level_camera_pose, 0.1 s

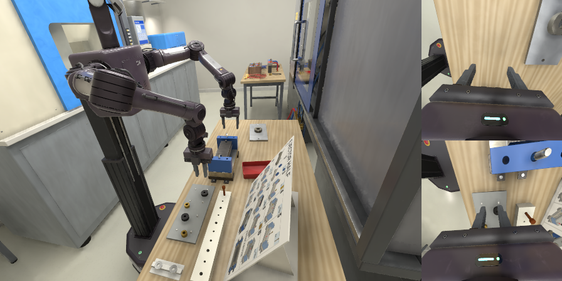R -96 531 669, 0 100 0, 97 0 -25, 26. L 68 528 1096, 0 100 0, 97 0 -25, 72. Base. Camera 624, -5 49 87, 99 10 0
R476633417500600500597500475026 L517632524500600500597500475072 B500500500

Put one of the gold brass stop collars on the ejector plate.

B501502498
